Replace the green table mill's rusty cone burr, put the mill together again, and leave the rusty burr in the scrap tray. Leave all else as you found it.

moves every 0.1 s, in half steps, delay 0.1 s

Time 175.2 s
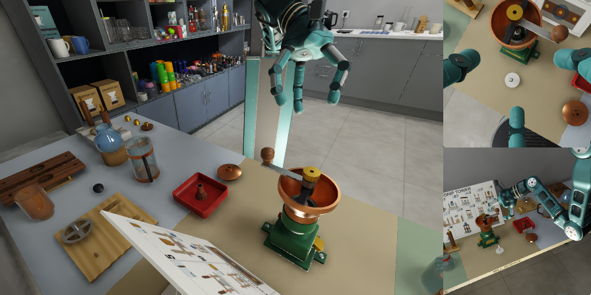C535 R541540347495581441422534553083t500450652i543525652m457525652e550526448

done
